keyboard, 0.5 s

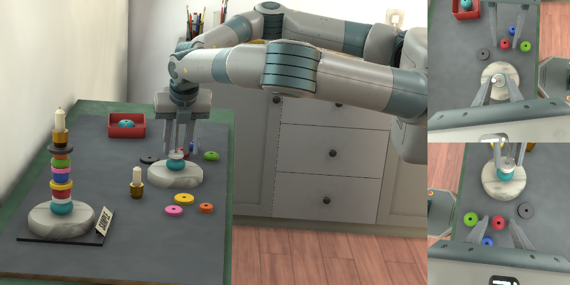R -44 707 1794, -4 92 -39, -100 0 9, 60. L -55 650 1654, -8 92 38, 98 0 19, 37. Camera 743, 2 36 93, 100 -6 0

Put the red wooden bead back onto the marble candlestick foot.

R> f2 x25 L> f2 z20
